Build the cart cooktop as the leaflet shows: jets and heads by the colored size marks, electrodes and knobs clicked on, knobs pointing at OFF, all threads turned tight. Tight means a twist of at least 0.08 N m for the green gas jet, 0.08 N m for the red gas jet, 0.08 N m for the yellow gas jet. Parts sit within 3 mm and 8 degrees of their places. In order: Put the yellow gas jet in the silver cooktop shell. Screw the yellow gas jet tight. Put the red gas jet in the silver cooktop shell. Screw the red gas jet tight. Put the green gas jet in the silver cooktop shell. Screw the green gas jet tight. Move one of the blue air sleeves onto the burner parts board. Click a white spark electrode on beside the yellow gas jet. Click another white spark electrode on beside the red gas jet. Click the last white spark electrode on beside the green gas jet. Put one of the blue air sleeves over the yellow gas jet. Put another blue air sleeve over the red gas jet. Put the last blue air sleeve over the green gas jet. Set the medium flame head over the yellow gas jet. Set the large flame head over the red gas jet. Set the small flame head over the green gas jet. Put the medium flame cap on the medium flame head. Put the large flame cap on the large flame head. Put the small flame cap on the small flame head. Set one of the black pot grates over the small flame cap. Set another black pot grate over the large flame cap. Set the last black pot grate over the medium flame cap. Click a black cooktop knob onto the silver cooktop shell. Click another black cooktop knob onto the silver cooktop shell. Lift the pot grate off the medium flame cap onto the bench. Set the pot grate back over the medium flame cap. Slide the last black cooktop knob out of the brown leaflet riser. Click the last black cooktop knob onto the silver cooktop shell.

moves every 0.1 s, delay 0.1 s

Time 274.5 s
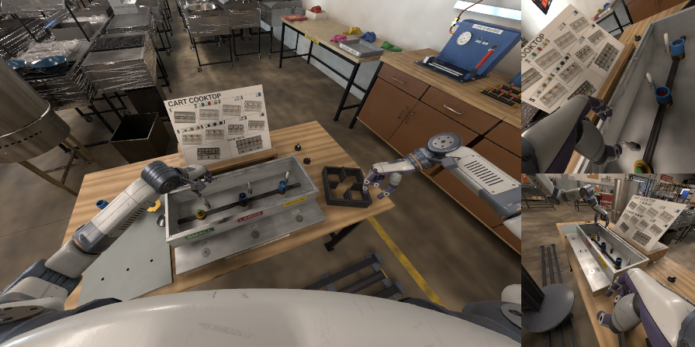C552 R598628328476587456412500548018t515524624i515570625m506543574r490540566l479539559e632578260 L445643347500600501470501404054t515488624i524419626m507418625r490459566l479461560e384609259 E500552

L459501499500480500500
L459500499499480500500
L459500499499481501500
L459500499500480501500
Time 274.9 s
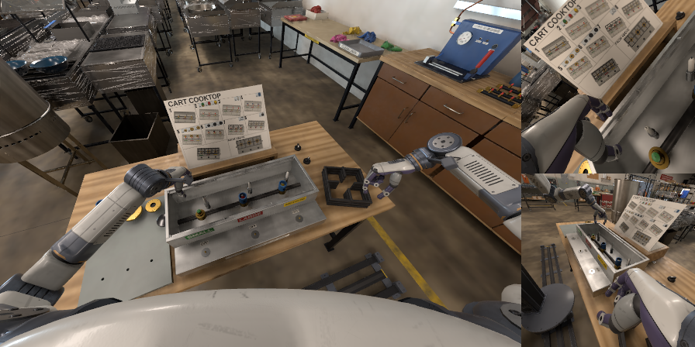C552 R598628328476587456412500548018t515524624i515570625m506543574r490540566l479539559e632578260 L426643346500600501502501400054t515488624i524419626m507418625r490459566l479461560e380607253 E500552

L459501499500480500500
L459500499500480500500
L459500499500480501500
L459500499500480501500
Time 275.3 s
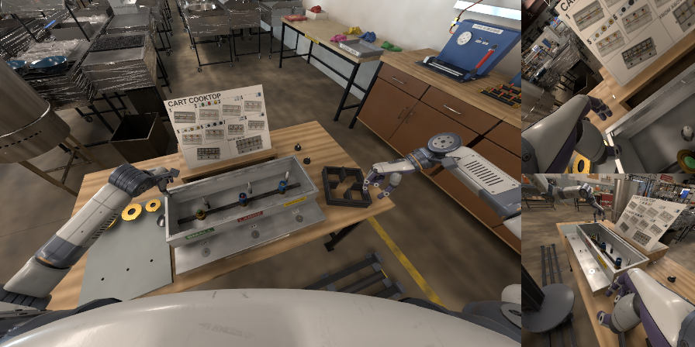C552 R598628328476587456412500548018t515524624i515570625m506543574r490540566l479539559e632578260 L408643346500600500531500405054t515488624i524419626m507418625r490459566l479461560e378605249 E500552

L459500499500480500500
L459500499500480500500
L459500499499480500500
L459500499499480500500e498497503
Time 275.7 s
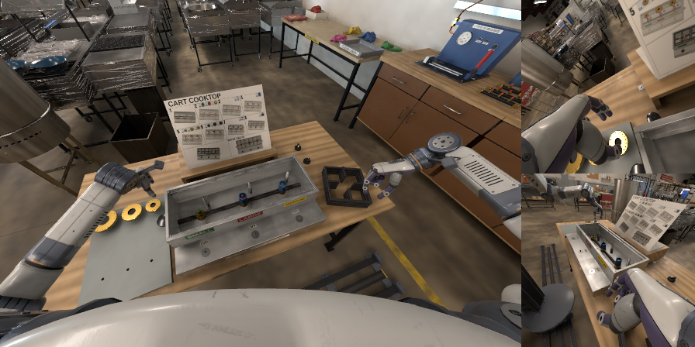C552 R598628328476587456412500547018t515524624i515570625m506543574r490540566l479539559e632578260 L391643346500600500556500417054t515488624i524419626m507418625r490459566l479461560e378605247 E500552

L459500500500481501500
L459500499500481501500
L460500499500480500500
L460500499500480500500
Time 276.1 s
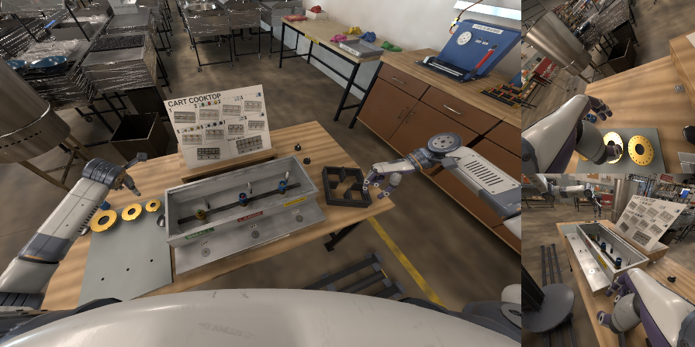C552 R598628328476587456412500547018t515524624i515570625m506543574r490540566l479539559e632578260 L374643346500600500577500436054t515488624i524419626m507418625r490459566l479461560e377604248 E500552

L460500499500480501500
L459500499500480501500
L459501499500480500500
L460503499500480500500
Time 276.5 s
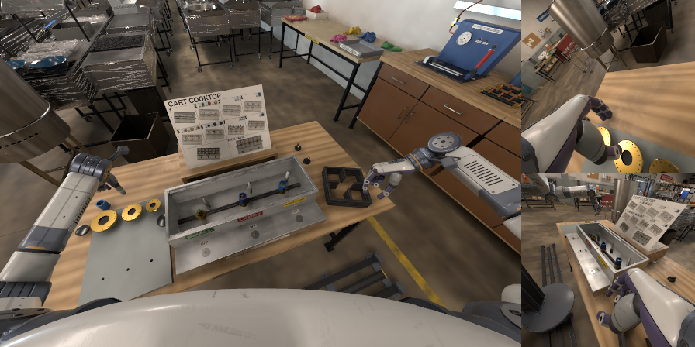C552 R598628328476587456412500547018t515524624i515570625m506543574r490540566l479539559e632578260 L359643346500600500591500458054t515488624i524419626m507418625r490459566l479461560e378605253 E500552

L462507499500480501500
L463514500500482501500
L462523500500486501500e503497518
L463530499500489500500
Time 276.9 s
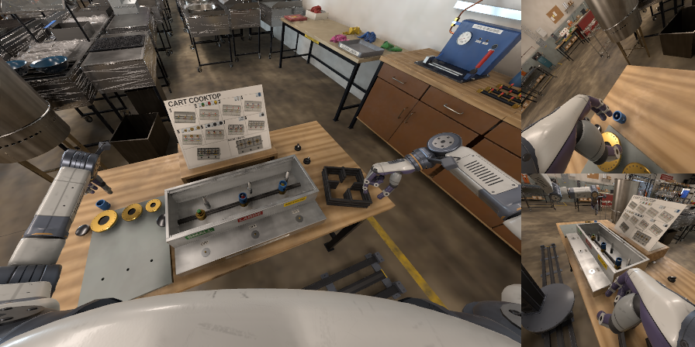C552 R598628328476587456412500547018t515524624i515570625m506543574r490540566l479539559e632578260 L341646346500600500599500488054t515488624i524419626m507418625r490459566l479461560e380604260 E500552

L465534498500490501500
L472534499500491501500
L479527500500493501500
L487517500500496501500
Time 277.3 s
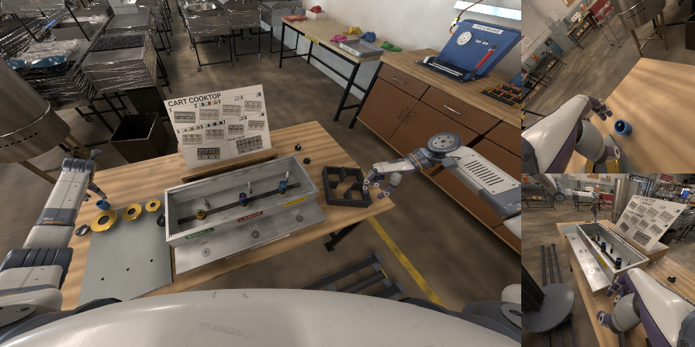C552 R598628328477587456412500547018t515524624i515570625m506543574r490540566l479539559e632578260 L327659345501600500600499503054t515488624i524419626m507418625r490459566l479461560e383603269 E500552

L494508500
hold
hold
hold
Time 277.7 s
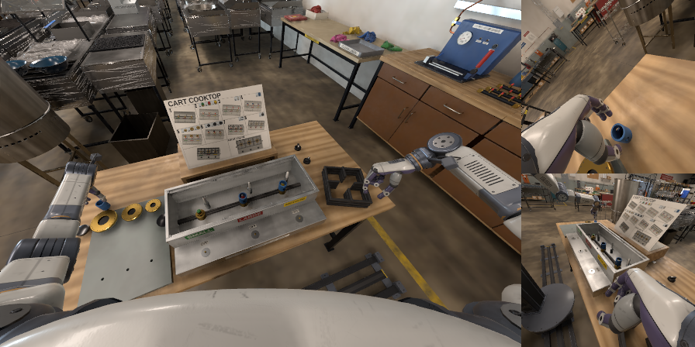C552 R598628328476587456412500547018t515524624i515570625m506543574r490540566l479539559e632578260 L324664345500600500600500507054t515488624i524419626m507418625r490459566l479461560e384602272 E500552

L500508501
L501517502501499500500t500495500i500505500m500505500
L501522502
L501519501t500495500i500506500m500505500
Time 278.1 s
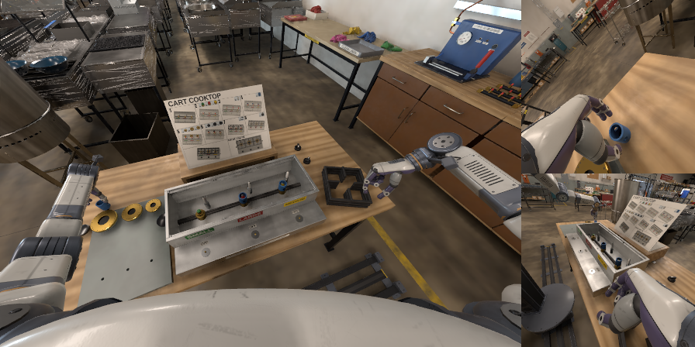C552 R598628328476587456412500547018t515524624i515570625m506543574r490540566l479539559e632578260 L324667346500600500600500507053t515487624i524419626m507419625r490459566l479461560e386603274 E500552

L500511500t500496500i500506500m500505500
Lt500496500i500506500m500505500
Lt500496500i500506500m500505500
Lt500496500i500506500m500505500
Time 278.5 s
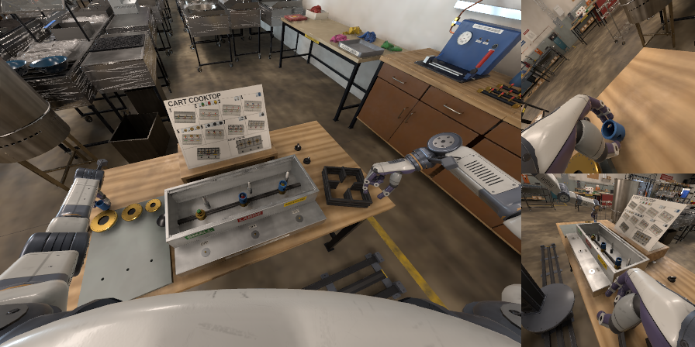C552 R598628328476587456412500547018t515524624i515570625m506543574r490540566l479539559e632578260 L324672346500600501600500508040t515481624i524427626m507426625r490459566l479461560e388603276 E500552

Lt500496500i500506500m500505500
Lt500496500i500507500m500505500
Lt500501500i499501500m500505500
Lt500498499i499503499m500501499
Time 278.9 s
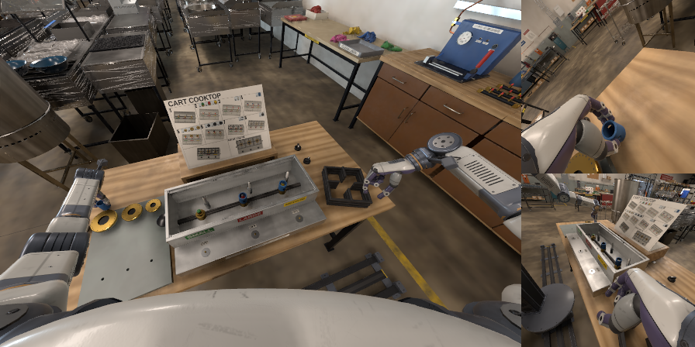C552 R598628328476587456412500547018t515524624i515570625m506543574r490540566l479539559e632578260 L324672346500600501600500508032t515478625i524433626m507431625r490459566l479461560e387603276 E500552

Lt501492499i499505499m500502499r500500499l500500499
Lt501487497i499506498m500503498r500500497l501500497
L500499500t501489498
L502490500500501500500r500500497l501499497
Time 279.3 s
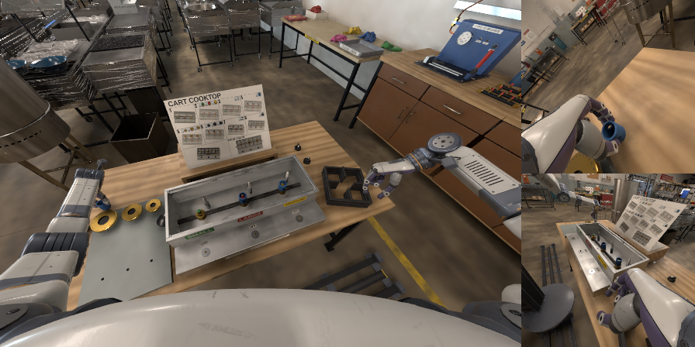C552 R598628328476587456412500547018t515524624i515570625m506543574r490540566l479539559e632578260 L324672346500600501600500508030t515478624i524434626m507433625r490459565l479461559e388603276 E500552

L506479500500502500500r500500497l501499497
L516468498500505500500
L526462496500507500500t501490498r500500497l500500498
L533458495500509500500t501489498i499507499m499504499r500500497l500500498
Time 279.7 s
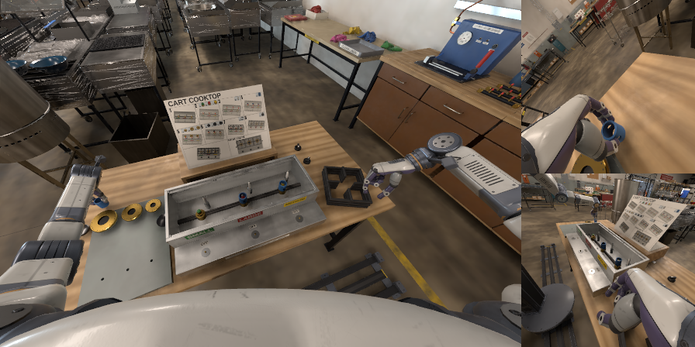C552 R598628328476587456412500547018t515524624i515570625m506543574r490540566l479539559e632578260 L327665346500600501600500504029t515478624i524434626m507433625r490460561l479460555e385604270 E500552

L536455496500510499500t501488498m499505499l500500498e486496473
L538457496499510499500i499508498r500499498l500499498
L540461496499511499500
L540470495500512499500
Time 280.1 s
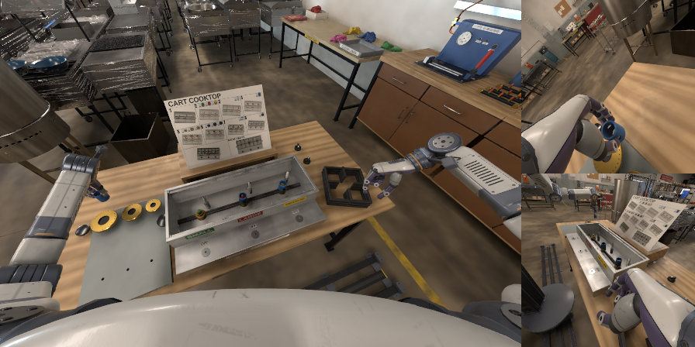C552 R598628328476587456412500547018t515524624i515570625m506543574r490540566l479539559e632578260 L341647344499600501600501491029t515477624i524434626m506433625r491459558l479460552e380604258 E500552

L538477495500514499500r499499499l500499499
L537484496500517499500
L537490496500519499500
L538495496500520499500i499507498r500499499e494496483
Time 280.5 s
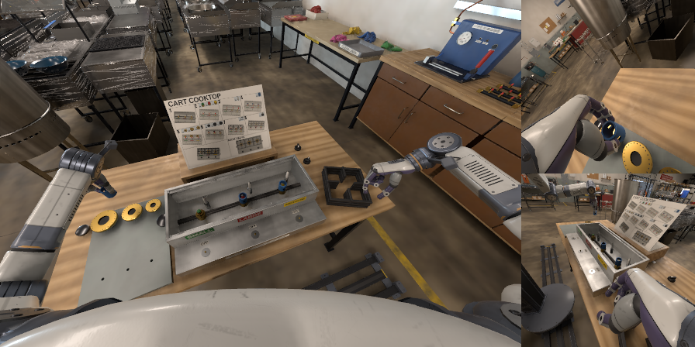C552 R598628328476587456412500547018t515524624i515570625m506543574r490540566l479539559e632578260 L357637341500600501596501471029t515478624i524434626m506433625r490458557l478459551e377604251 E500552

L540497496499521500500
L540499495499521500500
L541500495500520499500
L541500495500520499500
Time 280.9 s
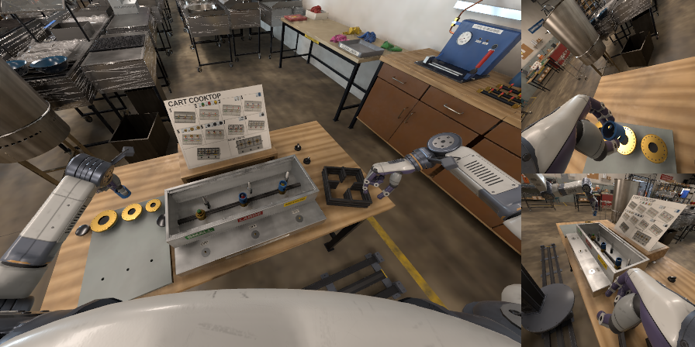C552 R598628328476587456412500547018t515524624i515570625m506543574r490540566l479539559e632578260 L371635340499600500585501448029t515478624i524434626m506433625r490457556l478459551e375603245 E500552

L541500496500520499500
L541500496500521499500
L541500495500521499500
L541499495500520500500e497496497
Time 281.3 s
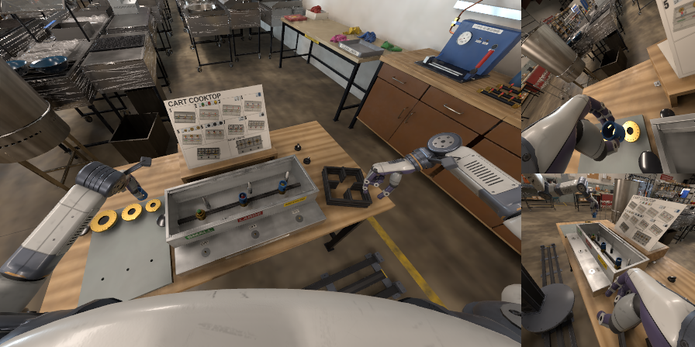C552 R598628328476587456412500547018t515524624i515570625m506543574r490540566l479539559e632578260 L388635337500600500567500426029t515478624i524434626m506433625r490457556l478459551e375603241 E500552

L541500495500520500500
L541500495500520500500
L541501495500521499500
L540502496500521499500
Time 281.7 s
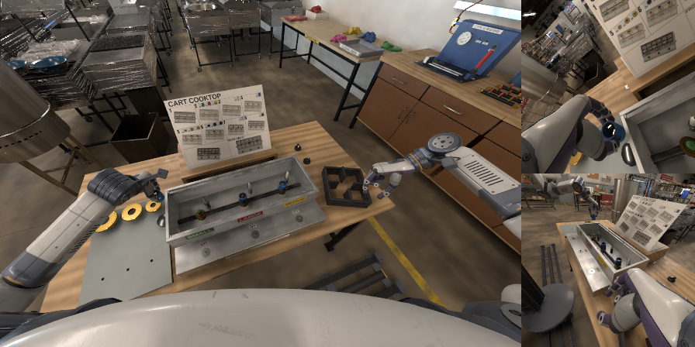C552 R598628328476587456412500547018t515524624i515570625m506543574r490540566l479539559e632578260 L407636335500600500539500408029t515478624i524434626m506433625r490457556l478459551e375602241 E500552

L539504496500520499500
L538512496500517499500
L536521495500513499500
L534530495500510500500t500487497
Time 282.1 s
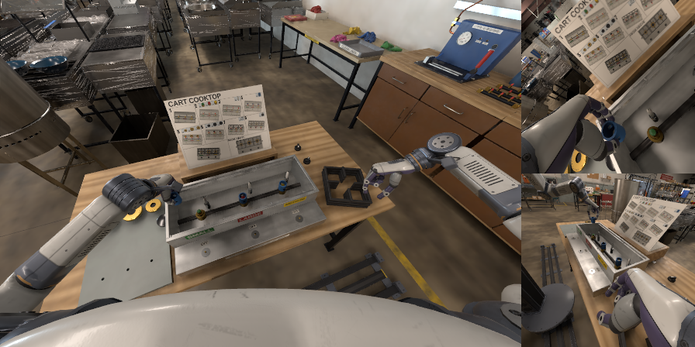C552 R598628328476587456412500547018t515524624i515570625m506543574r490540566l479539559e632578260 L424638333500600500512500401029t515478624i524434626m506433625r490457556l478459551e376604243 E500552

L531534496500508500500
L521531498500506500500
L510524499500505499500
L502514499
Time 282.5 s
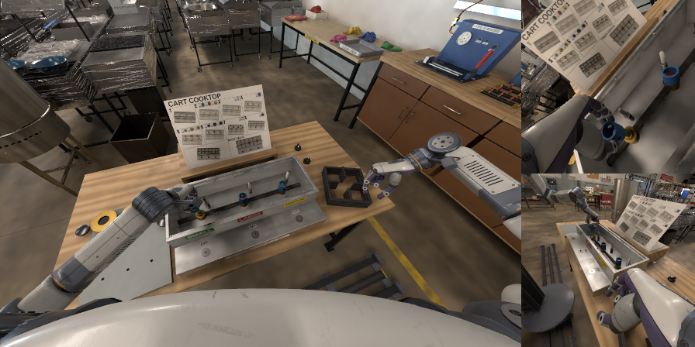C552 R598628328476587456412500547018t515524624i515570625m506543574r490540566l479539559e632578260 L435649331500600499501499400029t514477624i524434626m506433625r490457556l478459551e382611242 E500552

hold
Lt502490498i499506498m501503498
Lt502492499i499505499m501503499
L500500501
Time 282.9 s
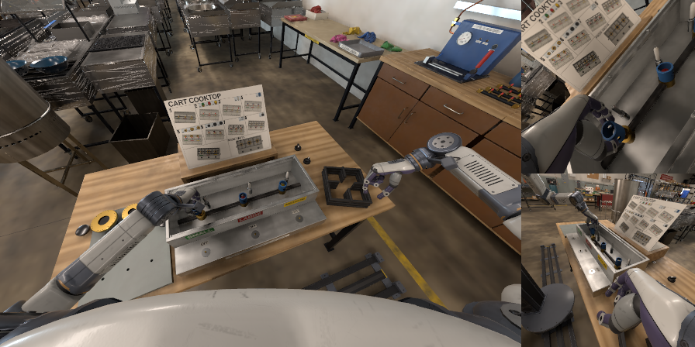C552 R598628328476587456412500547018t515524624i515570625m506543574r490540566l479539559e632578260 L437654331501600500497500400029t514477624i524434626m506433625r490457556l478459551e383611241 E500552

L501502501501500501500m500503499
L501504502
L501506501
L501506502501500500500
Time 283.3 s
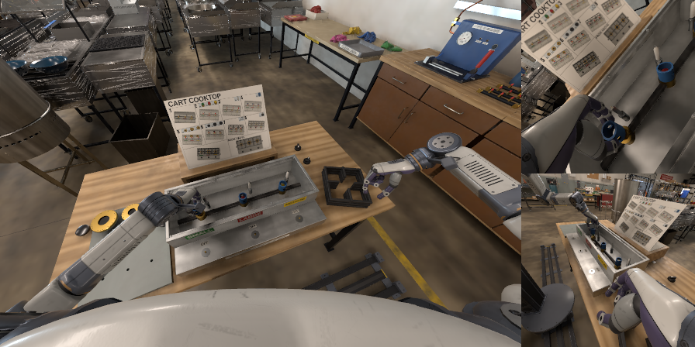C552 R598628328476587456412500547018t515524624i515570625m506543574r490540566l479539559e632578260 L437655331500600500497500400029t514478624i524434626m507433625r490457556l478459551e383612241 E500552

L501506502
L501505502501500501500
L500505501
L500506500
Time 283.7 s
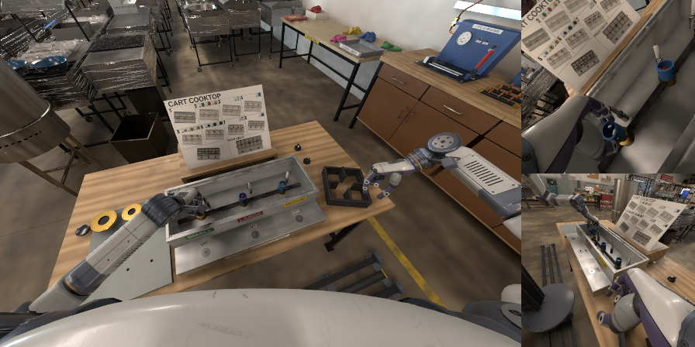C552 R598628328476587456412500547018t515524624i515570625m506543574r490540566l479539559e632578260 L437658332500600502497501400029t514478624i524434626m507433625r490457556l478459551e385613241 E500552

L500506500
L500506500
L500506500
L500506500
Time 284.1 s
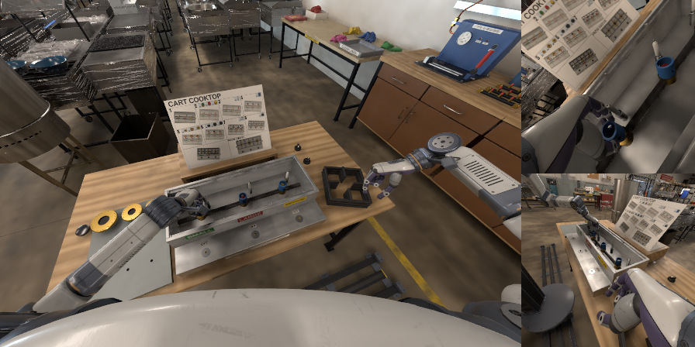C552 R598628328476587456412500547018t515524624i515570625m506543574r490540566l479539559e632578260 L437660332500600502497502400029t514478624i524434626m507433625r490457556l478459551e385614240 E500552

L500506500
L500506500
L500506500
hold
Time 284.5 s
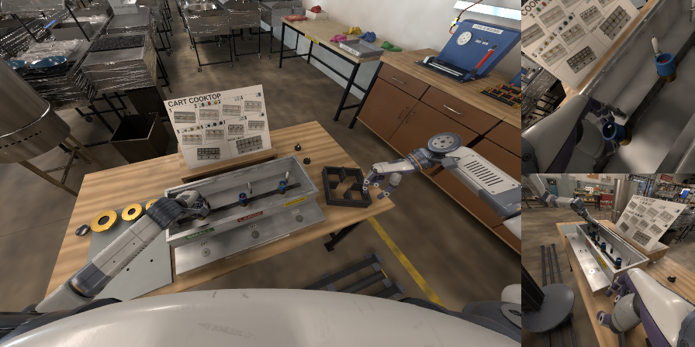C552 R598628328476587456412500547018t515524624i515570625m506543574r490540566l479539559e632578260 L437662332499600502497502400029t514478624i524434626m507433625r490457556l478459551e386614240 E500552

hold
Lt502490498i499506498
Lt502488498i499507498m500504499
Lt502490498i499506498
Lt501497500i500502500m500501500
Lt500501500i500499500m500499500
L500500500t500504500i500497500m500497500
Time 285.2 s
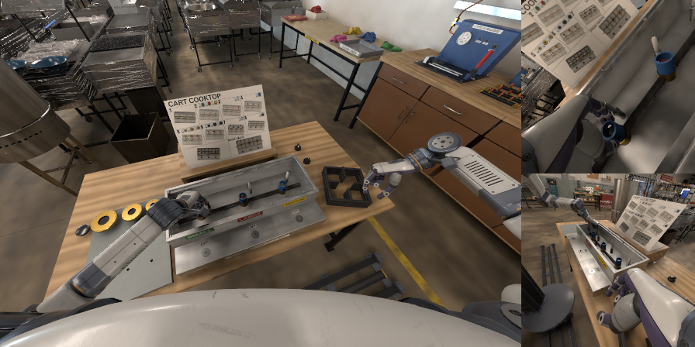C552 R598628328476587456412500547018t515524624i515570625m506543574r490540566l479539559e632578260 L437663332499600502497502400030t514478625i524433626m507432625r490457556l478459551e386615240 E500552

Lt500505500i500495500m500495500
Lt500511500i500485500m500488500r500502503l501502502
Lt501506500i499483499m500491500r500502506l500502505
Lt501503500i499483499r500502506l501502505
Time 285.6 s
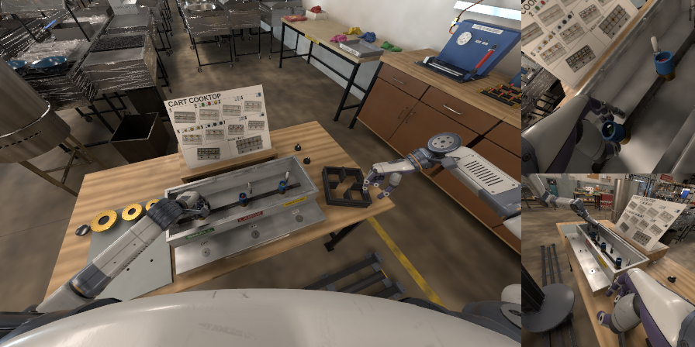C552 R598628328476587456412500547018t515524624i515570625m506543574r490540566l479539559e632578261 L437663332499600502497502400044t514485625i524429626m507424625r490459558l479460552e386615240 E500552

Li500485499r500500503l500501503
Lt500499500i501488499r500500502l500500502
Lr500500502l500500502
L502498500i502499500
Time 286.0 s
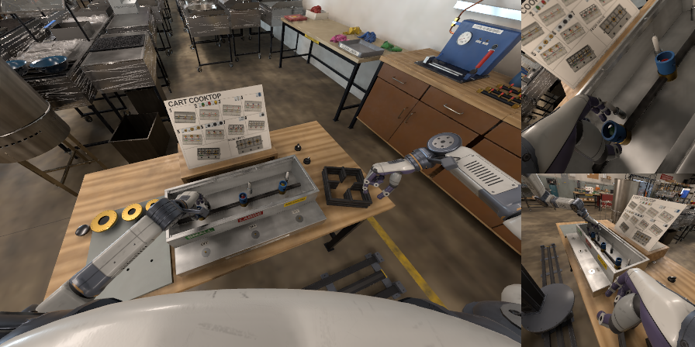C552 R598628328476587456412500547018t515524624i515570625m506543574r490540566l479539559e632578260 L437663332500600502497502400055t515486625i522413624m507421625r490460562l478461557e386615239 E500552

L501490499i502502501r500500502l501500502
L501479500i502504501r500500502
L499465500i502506501r500500502l500500502e488489509
L494456501500500500500t500506500i501499500m500493500l500500501e484484511
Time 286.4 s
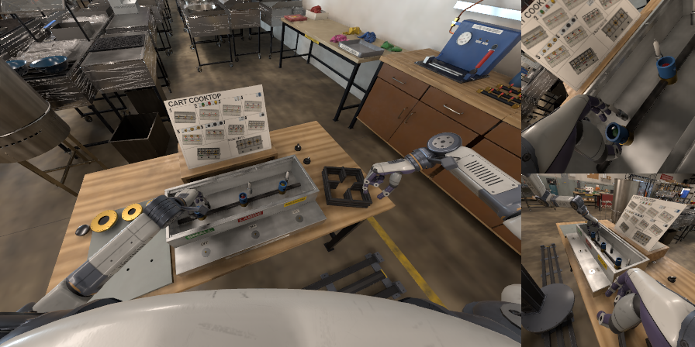C552 R598628328476587456412500547018t515524624i515570625m506543574r490540566l479539559e633578260 L437658332500600501498501400054t515486625i524414625m507421625r490460565l479461559e386614240 E500552

L480460506500499500500t500518500i501485500m500481500
L465473513500498500500t500523499i499483500m500477500
L454486521499498500500i499488500
L450494526499498500500i499494500
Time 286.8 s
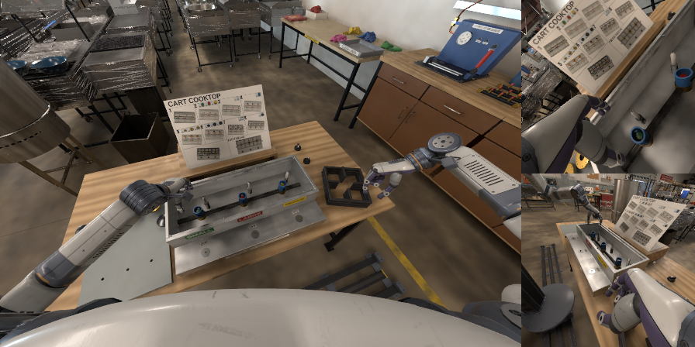C552 R598628328476587456412500547018t515524624i515570625m506543574r490540566l479539559e632578260 L429644334499600502499502400083t515501625i525403626m507404626r490460566l479461560e378606244 E500552

L447499523500498500500
L447500515500498500500
L446500502500498500500
L445500491500498500500
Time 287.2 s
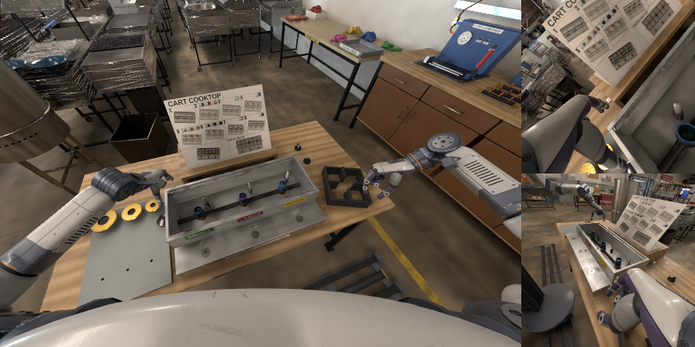C552 R598628328476587456412500547018t515524624i515570625m506543574r490540566l479539559e632578260 L405643344500600501502501400096t515510624i524397625m507397625r490460566l479461560e371597244 E500552

L446502481500498500500
L448505478500498500500
L452514480500498500500
L454525486
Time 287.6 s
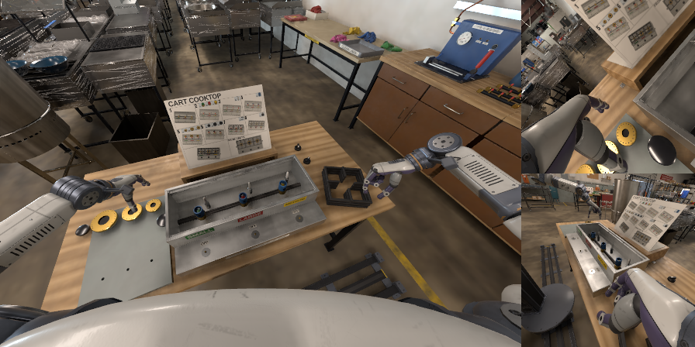C552 R598628328476587456412500548018t515524624i515570625m506543574r490540566l479539559e632578260 L383644337500600501505501400096t515510624i524397625m507397625r490460566l479461560e363581235 E500552

L459533493
L464536498500499501500
L473532500
L481525500500499500500
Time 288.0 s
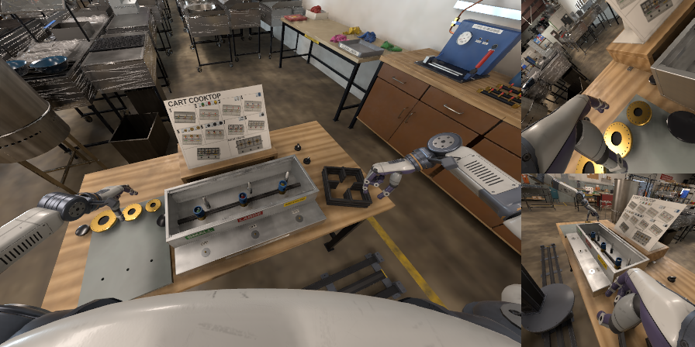C552 R598628328476587456412500547018t515524624i515570625m506543574r490540566l479539559e632578260 L367658334500600501506501400096t515510624i524397625m507397625r490460566l479461560e363580233 E500552

L490513500
hold
hold
hold
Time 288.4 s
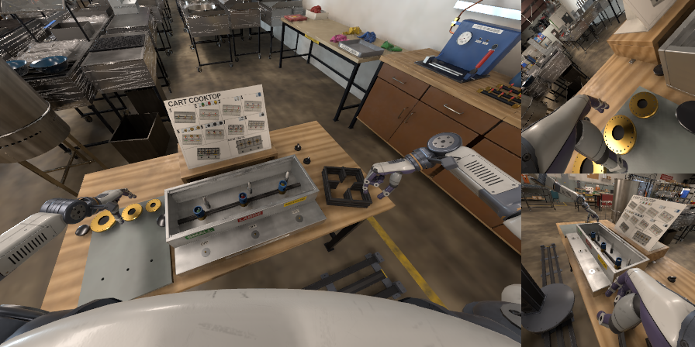C552 R598628328476587456412500547018t515524624i515570625m506543574r490540566l479539559e632578260 L363662335500600501507501400096t515510624i524397625m507397625r490460566l479461560e364583234 E500552

L500510500499500500500
L500519500t500492501i500505500m500505500
L500523500
L499519500i500505500m500505500
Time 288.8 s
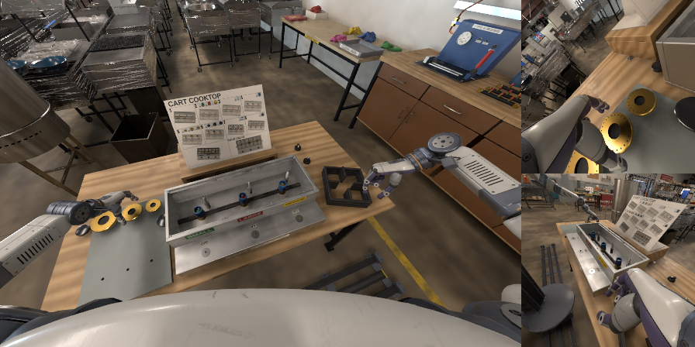C552 R598628328476587456412500547018t515524624i515570625m506543574r490540566l479539559e632578260 L364667334500600500507500400091t515506624i524400626m507399625r490460566l479461560e365586235 E500552

L500512500t500496500i500504500m500505500
Lt500496500i500505500m500505500
Li500505500m500505500
Lt500496500i500505500m500505500
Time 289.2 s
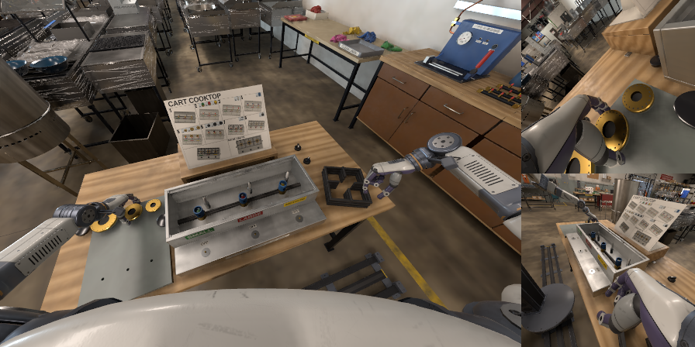C552 R598628328476587456412500547018t515524624i515570625m506543574r490540566l479539559e632578260 L364671335500600500507500400080t515500625i524405625m507405625r490460566l479461560e367590235 E500552

Lt500496500i500505500m500505500
Lt500501500i500499500m500501500
Lt500493501i500503501m500503500r500500499l500500499
Lt500485501i499506501m500506500r500500497l500500497
Lt501479500i499510501m500509500l501500497
Li499510500m500509499r500500497
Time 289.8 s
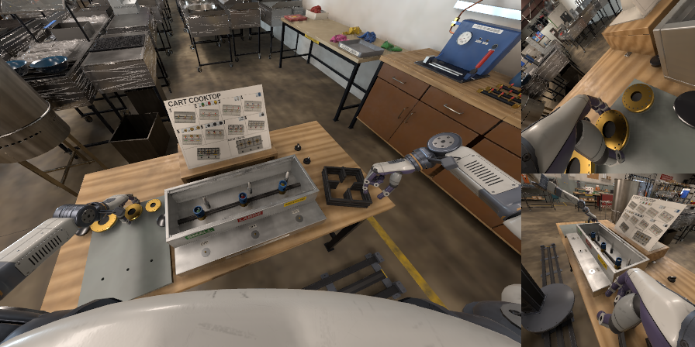C552 R598628328476587456412500547018t515524624i515570625m506543574r490540566l479539559e632578260 L364671335500600500507500400074t515497625i524408626m507408625r490460564l479461558e367590235 E500552

L499499500r500500497l501499497
L499490500
L501478501r500500497
L510465503r500500497l500500498
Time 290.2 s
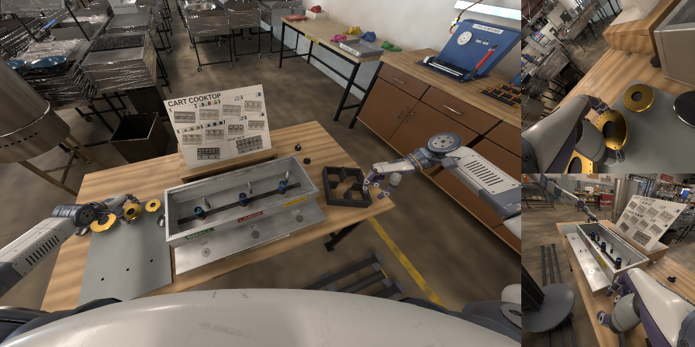C552 R598628328476587456412500547018t515524624i515570625m506543574r490540566l479539559e632578260 L363669334500600500507500400073t515497625i524409626m507409625r490460561l479460555e367589235 E500552

L520458504
L528455505t500482499r500499497l500500498
L533456506
L538458507
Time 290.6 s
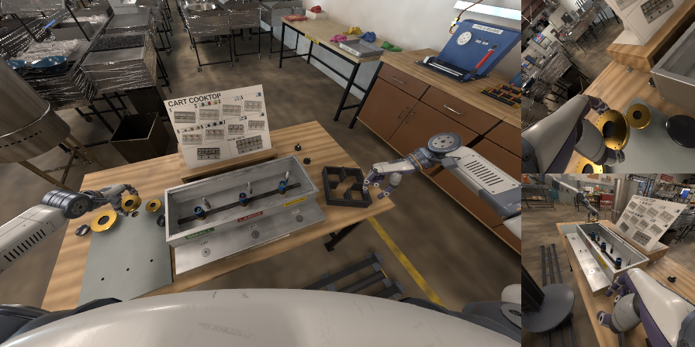C552 R598628328476587456412500547018t515524624i515570625m506543574r490540566l479539559e632578260 L370655336500600500507500400073t515497625i524409626m507409625r490460558l479460553e363580234 E500552

L541461508r499499499l500499499
L545468509
L549477509
L553486510r500498499l500499499
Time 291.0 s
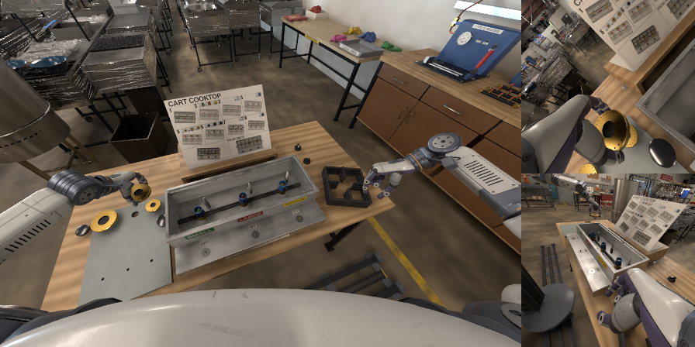C552 R598628328477587456412500547018t515524624i515570625m506543574r490540566l479539559e632578260 L387640338499600500507500400073t515497624i524409626m507409625r490458557l478459551e362579236 E500552

L555492511
L556497511500501500500
L556498511
L556499510
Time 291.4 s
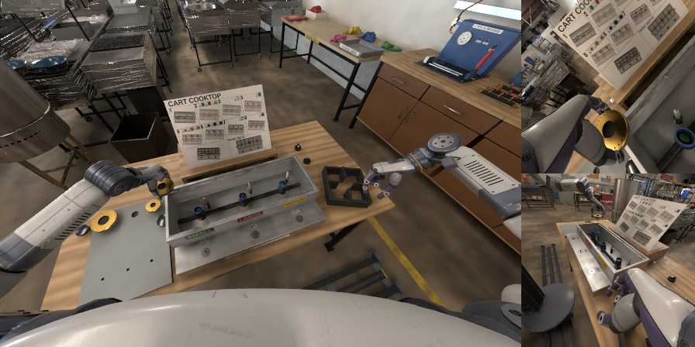C552 R598628328477587456412500547018t515524624i515570625m506543574r490540566l479539559e632578260 L409636342499600500507500400073t515497624i524409626m507409625r490457556l478458551e369592246 E500552

L555499510
L556500510
L555499510500501500500
L555499510
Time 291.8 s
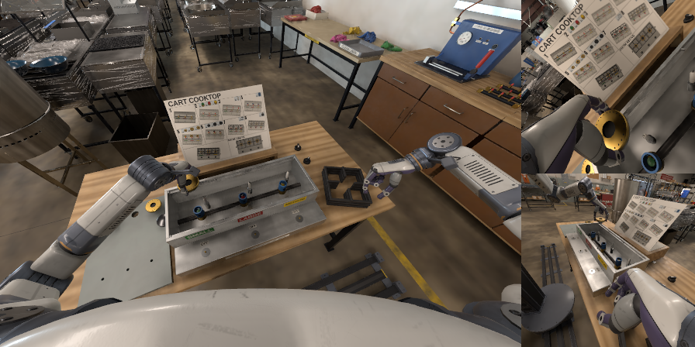C552 R598628328477587456412500547018t515524624i515570625m506543574r490540566l479539559e632578260 L432636346499600500506500400073t515497624i524409626m507409625r490457556l478458550e382607259 E500552

L556499510
L556500510
L556499510
L555499510
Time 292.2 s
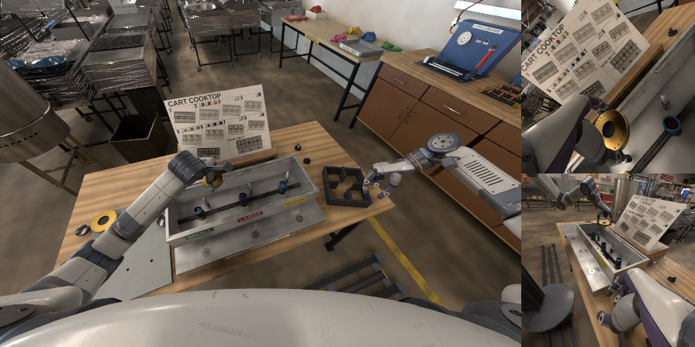C552 R598628328477587456412500547018t515524624i515570625m506543574r490540566l479539559e632578260 L458636351499600500505500400073t515497624i524409626m507409625r490457556l478458550e399615272 E500552

L556499510500501499500
L555499510
L555499510e543500524
L556499510e544497523
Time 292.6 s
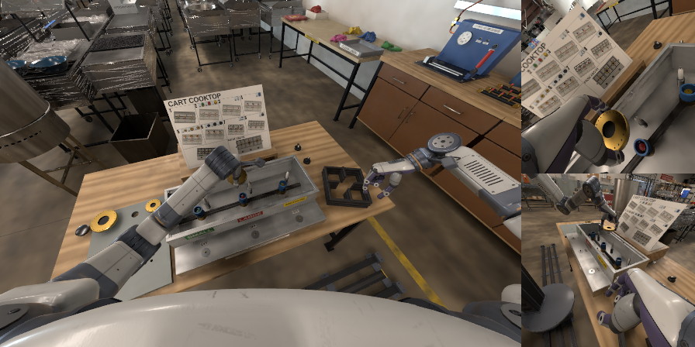C552 R598628328477587456412500547018t515524624i515570625m506543574r490540566l479539559e632578260 L478636354500600499505499400073t515497624i524409626m507409625r490457556l478458550e418619282 E500552

L555499510e545495520
L555499510e546494518
L555500509500501500500
L554505509
